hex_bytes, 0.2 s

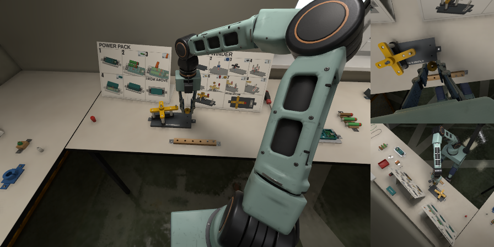R 10 508 523, 0 100 -1, 100 0 6, 27. Base. Camera 1427, 0 76 65, 100 0 0

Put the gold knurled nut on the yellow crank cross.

8C46047678027FD51CFFF800800800
